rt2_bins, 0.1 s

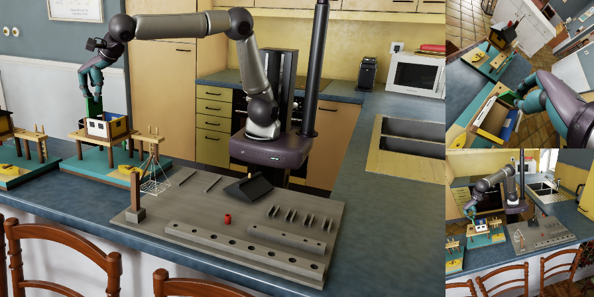R 500 -402 232, -1 -1 -100, 4 -100 1, 3, tips 13 37 124, 23 55 125, 6 55 126, -10 43 56, -22 42 51. Base. Camera 1315 393 496, -85 -37 -36, -41 91 3

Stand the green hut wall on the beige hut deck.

0 128 128 126 128 128 128 255 128 128 128 128 128 128 128 128 128 128 128 128 128 128 128 128 128 128
